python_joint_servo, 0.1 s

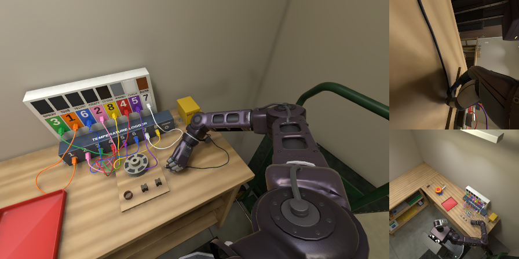R joints 61 63 -87 92 135 -59 -152, 428 -178 12, 42 51 -74, -77 63 0, 9, tips 12 24 105, 13 54 106, 6 37 60, -8 34 55, -18 32 49. Torso joints 673. Base. Head -37 46. Camera 115 -51 551, 56 -42 -72, -60 -80 0
arm.servo_j([1.065, 1.095, -1.520, 1.608, 2.350, -1.029, -2.653])
arm.gripper.move(0.009)
arm.move_thumb(0.012, 0.024, 0.105)
arm.move_index(0.013, 0.054, 0.106)
arm.move_middle(0.006, 0.037, 0.060)
arm.move_ring(-0.008, 0.034, 0.055)
arm.move_little(-0.018, 0.032, 0.049)
torso.move(0.673)
base.move(0.000, 0.000, 0.000)
head.move(-0.644, 0.803)

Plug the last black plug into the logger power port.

arm.servo_j([1.065, 1.100, -1.519, 1.611, 2.351, -1.032, -2.654])
arm.move_index(0.012, 0.054, 0.106)
arm.move_middle(0.005, 0.037, 0.062)
arm.move_little(-0.018, 0.032, 0.050)
